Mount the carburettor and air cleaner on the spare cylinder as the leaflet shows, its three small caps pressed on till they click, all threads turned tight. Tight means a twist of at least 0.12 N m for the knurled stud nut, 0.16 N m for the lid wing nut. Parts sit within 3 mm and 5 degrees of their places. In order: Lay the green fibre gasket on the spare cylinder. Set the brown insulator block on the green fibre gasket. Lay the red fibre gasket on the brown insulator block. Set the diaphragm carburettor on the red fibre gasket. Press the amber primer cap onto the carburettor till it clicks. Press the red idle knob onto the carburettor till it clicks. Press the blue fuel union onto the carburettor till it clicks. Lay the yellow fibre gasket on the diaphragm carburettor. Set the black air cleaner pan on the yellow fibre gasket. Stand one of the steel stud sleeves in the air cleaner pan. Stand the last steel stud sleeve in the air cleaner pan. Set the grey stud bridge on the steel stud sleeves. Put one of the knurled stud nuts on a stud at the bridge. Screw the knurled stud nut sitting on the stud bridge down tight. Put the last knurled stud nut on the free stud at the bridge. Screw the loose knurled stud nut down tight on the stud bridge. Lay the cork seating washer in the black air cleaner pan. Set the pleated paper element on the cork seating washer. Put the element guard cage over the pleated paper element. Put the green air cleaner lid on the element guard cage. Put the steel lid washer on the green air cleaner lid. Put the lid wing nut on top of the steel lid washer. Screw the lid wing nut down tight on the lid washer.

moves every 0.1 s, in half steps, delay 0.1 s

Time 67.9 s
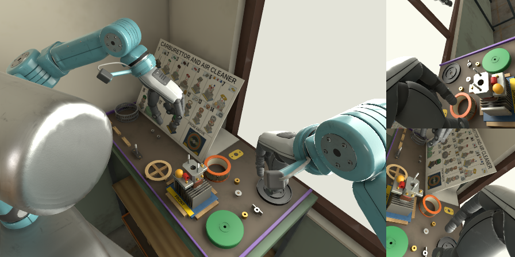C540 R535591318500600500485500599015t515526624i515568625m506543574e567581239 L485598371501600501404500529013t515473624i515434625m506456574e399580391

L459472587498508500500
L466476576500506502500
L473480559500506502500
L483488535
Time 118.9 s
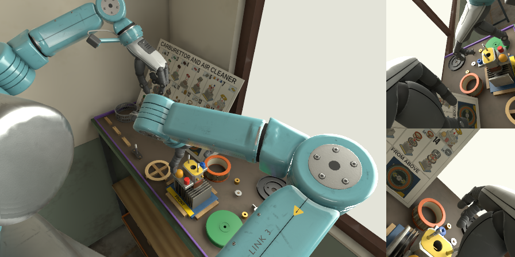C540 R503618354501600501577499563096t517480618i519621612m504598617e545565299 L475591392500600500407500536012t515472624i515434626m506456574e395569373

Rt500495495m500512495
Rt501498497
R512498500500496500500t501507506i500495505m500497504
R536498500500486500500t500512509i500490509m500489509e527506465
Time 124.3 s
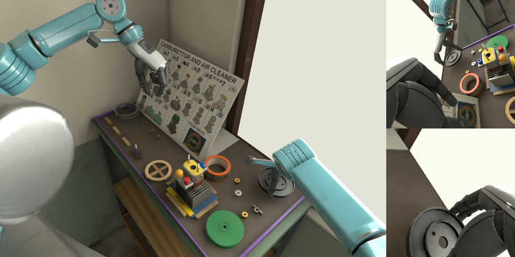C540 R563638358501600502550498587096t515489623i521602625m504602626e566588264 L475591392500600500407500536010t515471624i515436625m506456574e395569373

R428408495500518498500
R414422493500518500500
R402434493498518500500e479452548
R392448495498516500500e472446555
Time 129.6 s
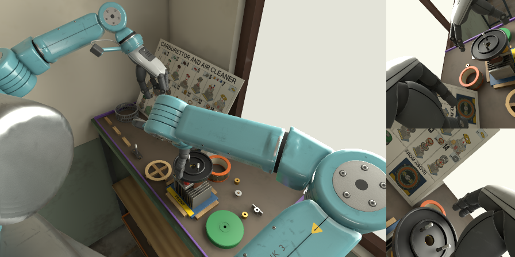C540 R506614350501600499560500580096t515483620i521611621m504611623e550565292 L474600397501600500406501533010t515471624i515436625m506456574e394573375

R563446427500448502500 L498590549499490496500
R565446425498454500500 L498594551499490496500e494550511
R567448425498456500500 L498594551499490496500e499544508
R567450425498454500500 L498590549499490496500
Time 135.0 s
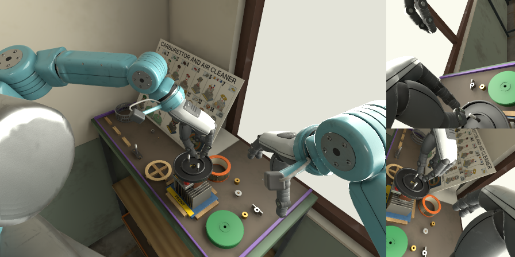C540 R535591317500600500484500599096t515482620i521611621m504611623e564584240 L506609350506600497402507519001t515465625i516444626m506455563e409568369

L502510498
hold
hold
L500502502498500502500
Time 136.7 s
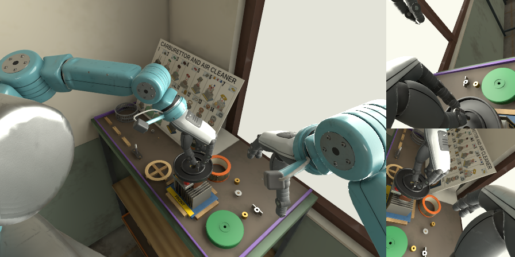C540 R535591318500600500484500599096t515482620i521611621m504611623e564584240 L506614350504600495402505519001t515465625i516444626m506455563e410571369

hold
hold
hold
hold
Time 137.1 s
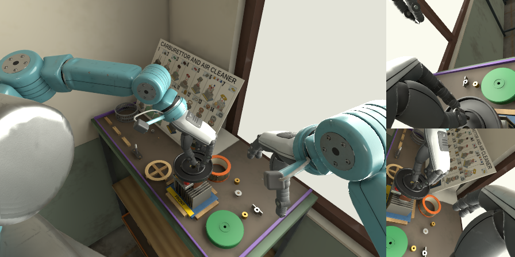C540 R535591318500600500484500599096t515482620i521611621m504611623e564584240 L506615350504600495402505519001t515465625i516444626m506455563e410571369

hold
hold
hold
Lt501494498i501506498
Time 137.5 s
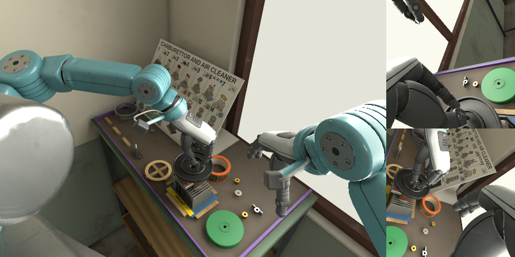C540 R535591318500600500484500599096t515482620i521611621m504611623e564584240 L506615350504600495402505519001t515465625i516444626m506455563e410571369

Lt501500500i500501500
Lt500501500i500499500
Lt500501500i500498500
Lt500502500i500498500
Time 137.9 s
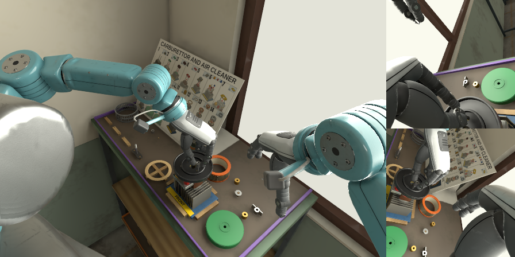C540 R535591318500600500484500599096t515482620i521611621m504611623e564584240 L506615350504600495402505519003t516467625i516442626m506455563e410571369

Lt500503500i500497500
Lt500505500i499494500m500502503
Lt500503500m500501503
Lm500501508
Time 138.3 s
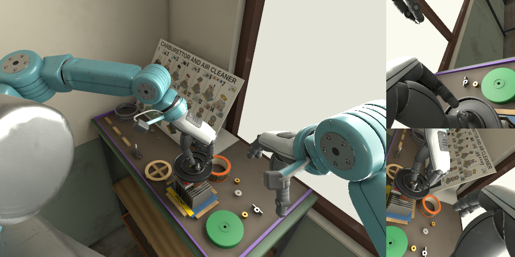C540 R535591318500600500484500599096t515482620i521611621m504611623e564584240 L506615350504600495402505519009t515471625i516438626m506456564e410571369

Lm500499505
Lm500500503
Lm500500502
L497488505500496500500m500500502
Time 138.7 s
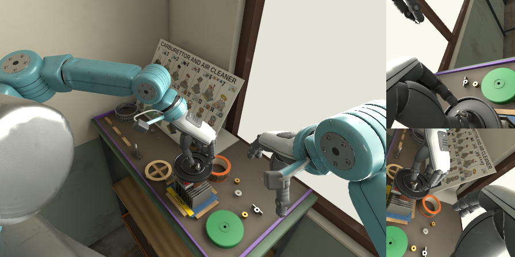C540 R535591318500600500484500599096t515482620i521611621m504611623e564584240 L506615350504600495402505519011t515471625i515435626m506456570e410571369

L490472516500488500500i500500499
L478472538502484500500m500500502
L464494566502482500500m500500502e456490513
L453516586502482500500e449502520
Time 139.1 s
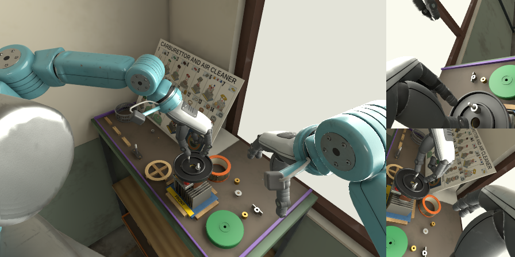C540 R535591317500600500484500599096t515482620i521611621m504611623e564584240 L503610355505600496401505510011t515471625i515436625m507456572e407568370

L450530593502484500500m500500502
L450536593502486500500
L450540593500486500500
L450542593500484500500
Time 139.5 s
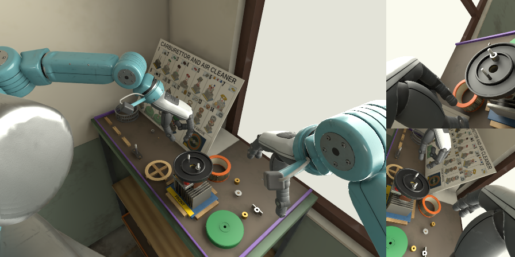C540 R535591318500600500484500599096t515482620i521611621m504611623e564584240 L492617375506600498400506498011t515471625i515435625m507456574e395572374

L452544593502484502500e459524512
L452542593502484502500e463518508
L452540593502484500500
L450540591502484500500
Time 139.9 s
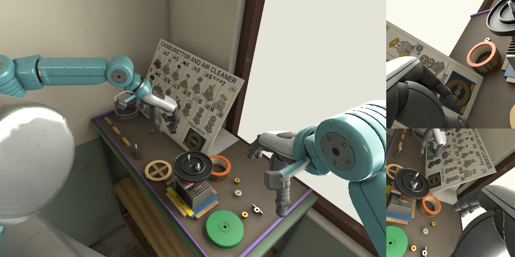C540 R535591318500600500484500599096t515482620i521611621m504611623e564584240 L481626396506600499401505486011t515471625i515435625m507456574e386578378

L450544591502482500500
L454542590504482499500
L455538586504484499500
L461532573502486500500
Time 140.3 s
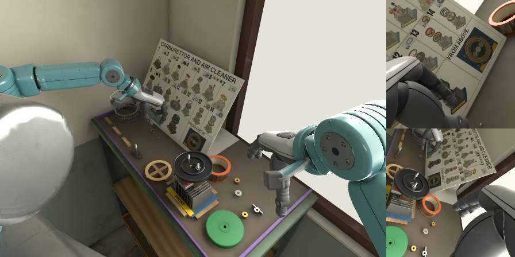C540 R535591318500600500484500599096t515482620i521611621m504611623e564584240 L471635415506600501404506474011t515471625i515435625m507456574e380585379

L469526558502490500500e496516503
L479518536502494500500e496510501
L492506515e500502500
hold
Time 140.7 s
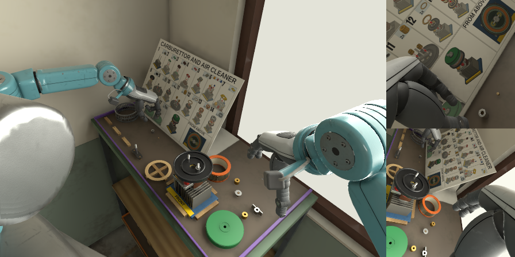C540 R535591318500600500484500599096t515482620i521611621m504611623e564584240 L464640426506600502406507468011t515471625i515435625m507456574e378589380

hold
hold
L500500500
L500504498
L504526487
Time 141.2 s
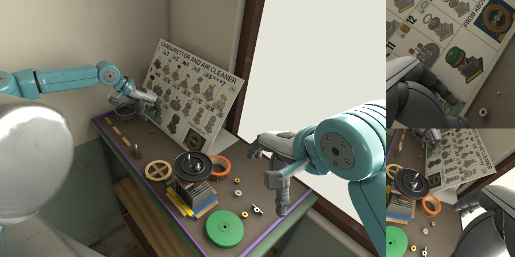C540 R535591318500600500484500599096t515482620i521611621m504611623e564584240 L465640426506600503406507468011t515471625i515435625m507456574e379589380

L508548474
L508552476
L506542485
L503526493
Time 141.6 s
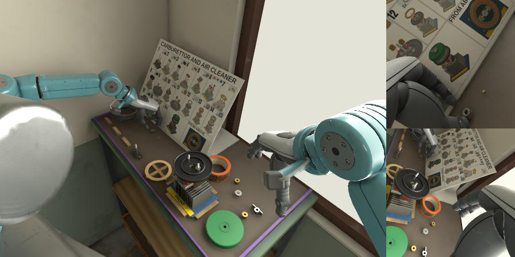C540 R535591318500600500484500599096t515482620i521611621m504611623e564584240 L466648422506600503406507468011t515471625i515435625m507456574e378592380

hold
L500504500
Lt500496499i500501500
Lt500494499i500504500
Lt500494500
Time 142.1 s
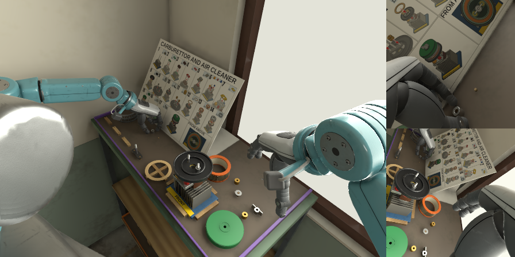C540 R535591318500600500484500599096t515482620i521611621m504611623e564584240 L466651421506600503406507468011t515471625i515435625m507456574e378593380

Li500504500
Lt500495500i500504500
Lt500493499i500504500
Lt500492499i500504500
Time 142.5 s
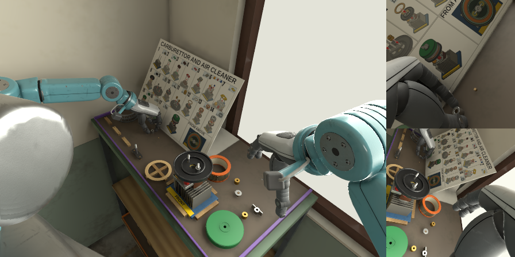C540 R535591318500600500484500599096t515482620i521611621m504611623e564584240 L466651421506600502406507468006t515469625i516440625m507456574e378593380

L502504500500500498500t500492499i500499500
Lt500496498i500502499
L500504502t501492497i501507498m500500498
Lt502489496i502511496m500500497
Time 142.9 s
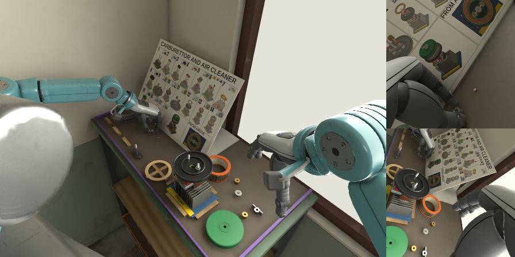C540 R535591318500600500484500599096t515482620i521611621m504611623e564584240 L466651421507600502406507468002t515465625i516440626m507456575e378594380

Li502511497
Lm500500497
L500502500t501489497i501509497m500500497
Lm500500497
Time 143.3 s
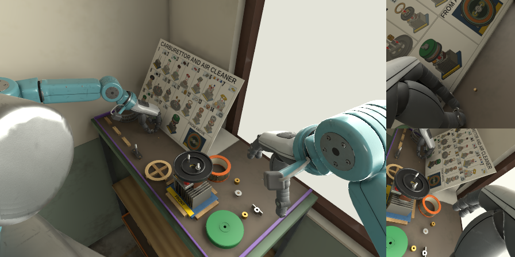C540 R535591318500600500484500599096t515482620i521611621m504611623e564584240 L466651421507600502406507468000t515465624i516443625m507456571e378594380

Lt502489497m500500497
hold
L500498500500498500500m500500497
L507480491500492500500e500472498
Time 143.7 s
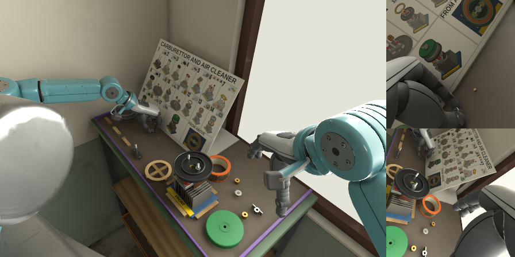C540 R535591318500600500484500599096t515482620i521611621m504611623e564584240 L466651421507600502406507468000t515464624i516443625m507456568e378594380

L514456475500484500500t501491497i501507497m500500497
L526440449500482502500t501494499i501504499m500500497
L537438425500482502500t501495499m500500499
L545440414498482500500t501494498i501506498
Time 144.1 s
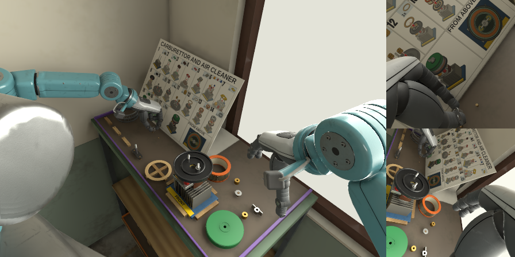C540 R535591318500600500484500599096t515482620i521611621m504611623e564584240 L469643415506600503409507459000t515464624i516442625m507456565e378585379

L548444409498484500500t501493498i501507498
Re500500498 L548444407498484500500t501492497i501508497m500499499e541438479
L548444405498484500500t501491497i501509497
L548446405500484500500t501490497i501510497
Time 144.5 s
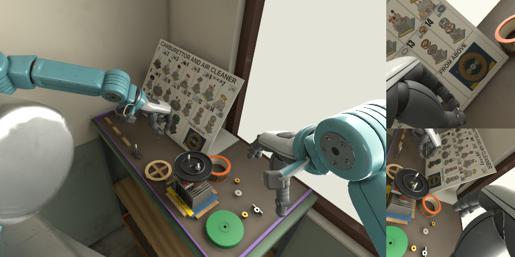C540 R535591318500600500484500599096t515482620i521611621m504611623e564584240 L480631396506600503415506448000t515464624i516442625m507456564e384571376

L550446405500482500500m500500499
L550446407500484502500e562448460
L550448405498486502500t502490497e565450453
L546454410498484500500e565456449
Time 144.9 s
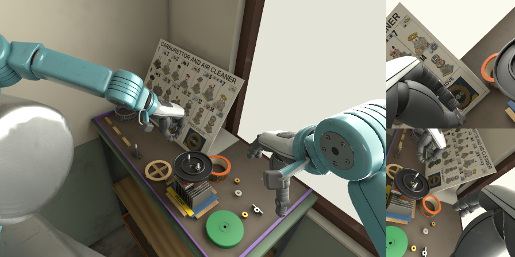C540 R535591318500600500484500599096t515482620i521611621m504611623e564584240 L490619376505600504422506438000t515464624i516443625m507455563e397560369

L542462418500482500500
L533478438502482500500
L522494458500482500500
L511502480500488500500
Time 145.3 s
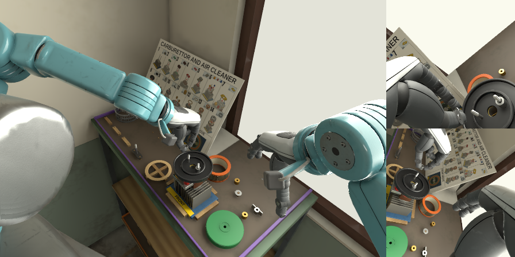C540 R535591318500600500484500599096t515482620i521611621m504611623e564584240 L499611359504600505430506428000t516464624i516443625m507455563e410552358

Lt500493498i501506498
Lt500496499i500504499m500500501
Lm500501502
Lm500501503
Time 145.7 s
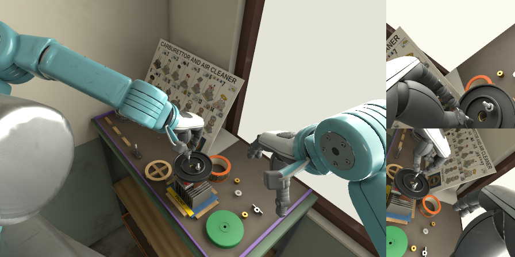C540 R535591318500600500484500599096t515482620i521611621m504611623e564584240 L501611356503600505434506425000t515464624i516442625m507455563e413551356

L500502500498500498500i501505498
L498504500
L498506500
L500508502
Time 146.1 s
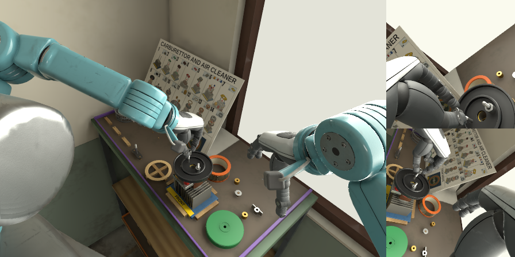C540 R535591318500600500484500599096t515482620i521611621m504611623e564584240 L501611356504600504434506425000t515465625i516442625m507456566e413552356

L500510500
L500508500
L500506500
L500502500
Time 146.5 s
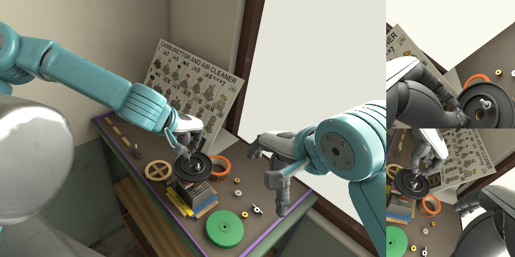C540 R535591318500600500484500599096t515482620i521611621m504611623e564584240 L500613356504600504434506425000t515465625i516442625m507456566e413552357

hold
hold
L500510500
L500522500498500500500
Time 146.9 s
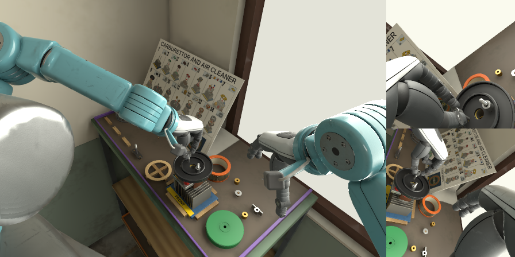C540 R535591318500600500484500599096t515482620i521611621m504611623e564584240 L500614356504600504434506425000t515465625i516442625m507456566e413552357

L500524500
L500520500
L500512500
hold
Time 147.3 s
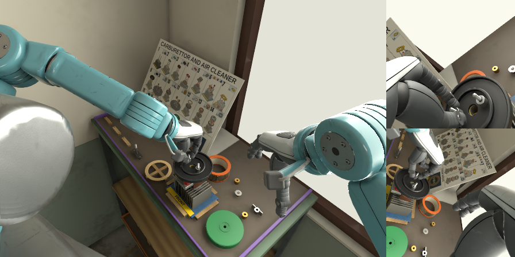C540 R535591318500600500484500599096t515482620i521611621m504611623e564584240 L500618356504600503434505425000t515465625i516442625m507456566e414554358

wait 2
Lt500498499i500502499
Lt500499500i500501500
Lt500501500i500499500
Lt500502500i500498500
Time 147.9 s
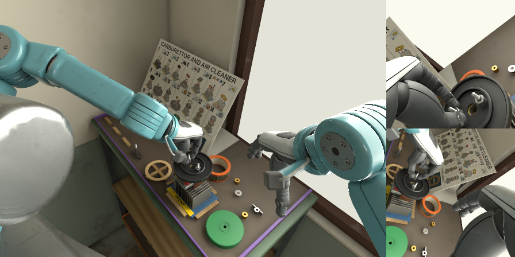C540 R535591318500600500484500599096t515482620i521611621m504611623e564584240 L500619356504600503434505425001t515465625i516442625m507456566e414555358

Lt500502500i500498500
Lt500503500i499497500
Lt500504500i499496500m500500502
Lm500501505
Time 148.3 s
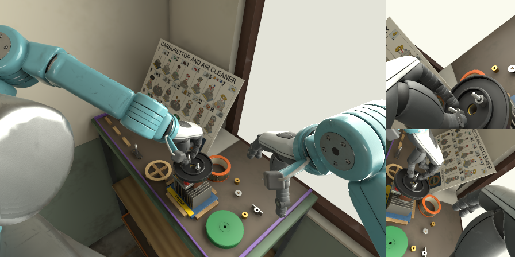C540 R535591318500600500484500599096t515482620i521611621m504611623e564584240 L500619356504600503434505425005t515467625i516440625m507456566e414555358

hold
Lm499500505
L500488500m499500502e497490494
L500466500m499500502e494484491
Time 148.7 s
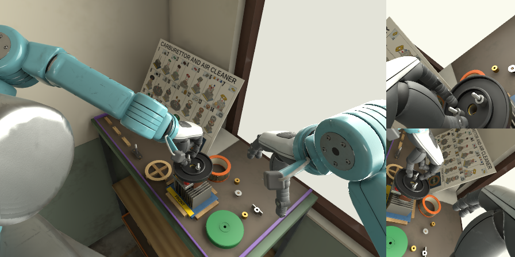C540 R535591318500600500484500599096t515482620i521611621m504611623e564584240 L500619356504600503434505425009t515471625i515436625m507457571e414555358

L500462500m500500502e491486493
L500478500e497494496
Le496496499
hold
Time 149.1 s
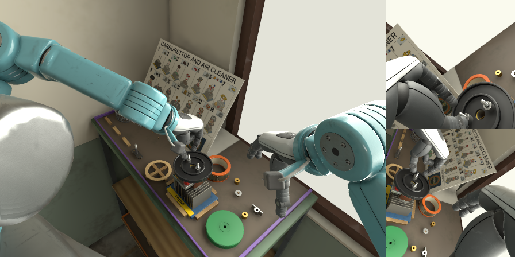C540 R535591318500600500484500599096t515482620i521611621m504611623e564584240 L500613356504600503434505425009t515471625i515436625m506457573e413552357

hold
Lt500501500i500498501m500500501
Lt500510501i500487502m499499509
Lt500524502i503474502m498486535
Lt500534500i507466499m499457548
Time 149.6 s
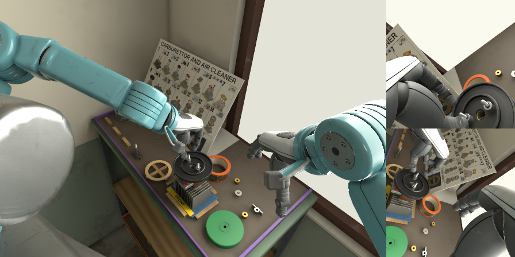C540 R535591318500600500484500599096t515482620i521611621m504611623e564584240 L500612356504600503434505425013t515473625i515432626m506457576e413552356

Lt501530498i506474498m499443540
Lt500521496i506483496m502451517
Lt500510497i503492498m502473502
Lm502489499
